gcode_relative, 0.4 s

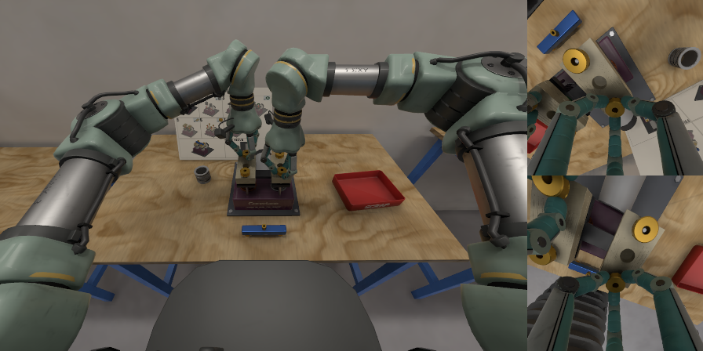R 469 -50 185, 0 0 -100, -8 -100 0, 21, tips 0 -18 146, 17 9 146, -17 8 145. L 548 54 185, 0 0 -100, 8 100 0, 21, tips 0 18 145, 16 -10 146, -16 -10 146. Base. Head 0 45. Camera 108 1 530, 70 0 -71, 0 -100 0

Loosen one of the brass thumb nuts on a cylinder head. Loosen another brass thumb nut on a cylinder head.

T1 G91 G1 X-0.3 Y0.5 Z-0.1 A0.1 B-0.1 C-9.7 S22.5
T1 M100 (thumb) 0.0 -17.2 8.1
T1 M100 (index) 19.9 11.5 11.0
T1 M100 (middle) -21.1 8.3 10.1
T2 G91 G1 X0.7 Y-0.1 Z0.0 A-0.1 B0.2 C-9.9 S22.9
T2 M100 (thumb) 0.0 14.7 6.1
T2 M100 (index) 20.6 -8.8 10.0
T2 M100 (middle) -19.8 -13.4 11.1
